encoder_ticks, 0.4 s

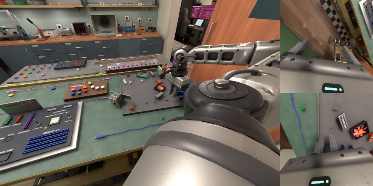R joints 74 124 -86 121 -87 77 -67, 188 -514 79, 0 0 -100, 90 -44 0, 19. L joints 136 68 -106 94 -70 115 -152, 380 385 317, 0 0 -100, 0 -100 0, 110. Torso joints 413. Base. Head -55 40. Camera 89 -69 436, 44 -63 -64, -82 -57 0
2888,3456,1072,3423,1059,2928,1291,19,3590,2819,848,3118,1246,3361,324,110,413,0,0,2048,1423,2502

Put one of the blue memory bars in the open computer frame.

2903,3538,1010,3290,1084,2904,1214,19,3589,2820,847,3120,1245,3359,324,110,414,0,0,2048,1423,2502
